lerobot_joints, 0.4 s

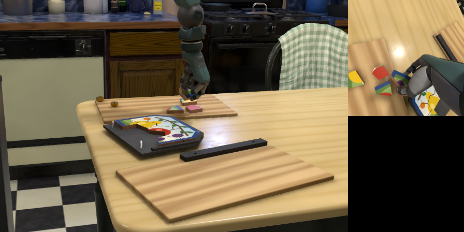R joints -31 76 88 12 76, 466 288 840, -38 45 -81, 60 -54 -59, 22, tips 15 22 124, 15 72 125, 6 45 63. Torso joints 877. Base. Camera 409 -1138 1198, 1 96 -29, 100 0 2
{"j1.pos": -31.1, "j2.pos": 76.3, "j3.pos": 87.7, "j4.pos": 11.8, "j5.pos": 76.0, "grip.pos": 22, "thumb_x.pos": 15.3, "thumb_y.pos": 21.7, "thumb_z.pos": 124.2, "index_x.pos": 15.2, "index_y.pos": 71.9, "index_z.pos": 125.3, "middle_x.pos": 6.3, "middle_y.pos": 44.5, "middle_z.pos": 63.2, "t1.pos": 876.7, "forward.pos": 0.0, "left.pos": 0.0, "turn_left.pos": 0.0}

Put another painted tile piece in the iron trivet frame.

{"j1.pos": -24.9, "j2.pos": 73.9, "j3.pos": 96.4, "j4.pos": 19.6, "j5.pos": 104.9, "grip.pos": 7, "thumb_x.pos": 16.2, "thumb_y.pos": 34.6, "thumb_z.pos": 121.5, "index_x.pos": 16.3, "index_y.pos": 58.2, "index_z.pos": 122.4, "middle_x.pos": 6.3, "middle_y.pos": 44.5, "middle_z.pos": 63.1, "t1.pos": 876.7, "forward.pos": 0.0, "left.pos": 0.0, "turn_left.pos": 0.0}
